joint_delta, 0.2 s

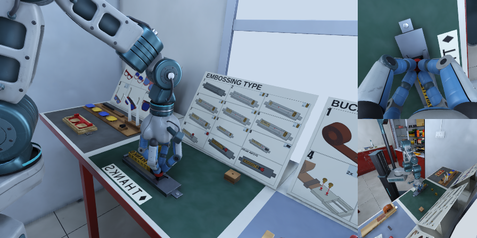R joints 16 49 11 121 0 49 -137, 360 -334 55, 0 0 -100, 29 96 0, 12, tips 0 -16 158, 15 0 157, 0 15 157, -15 0 157. Torso joints 537. Base. Camera -135 -365 401, 93 -3 -38, 0 -100 7

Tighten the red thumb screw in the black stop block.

R498502504502503493272501t500500500i500500500m500500500r500500500 B500500500
